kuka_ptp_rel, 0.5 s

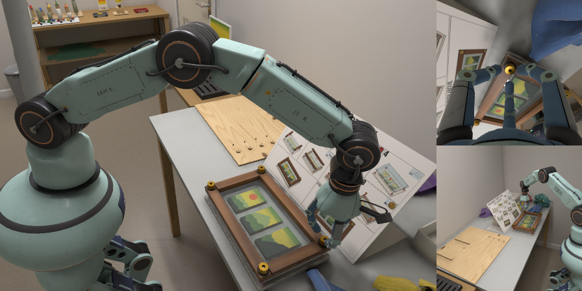R joints 39 52 63 6 60 141, 481 -410 895, 0 1 -100, -100 5 0, 31, tips 0 -24 146, 20 12 146, -20 12 147. Torso joints 275. Base. Camera 63 -712 1478, 34 73 -59, 91 -42 -1

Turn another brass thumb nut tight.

PTP_REL {A1 -1.66, A2 -7.78, A3 14.57, A4 -0.02, A5 -7.07, A6 -39.31}
GRIP(33.1)
SET_thumb({thumb_x 0.0, thumb_y -1.3, thumb_z -0.1})
SET_index({index_x 1.2, index_y 0.0, index_z 0.1})
SET_middle({middle_x -1.2, middle_y 0.2, middle_z 0.1})
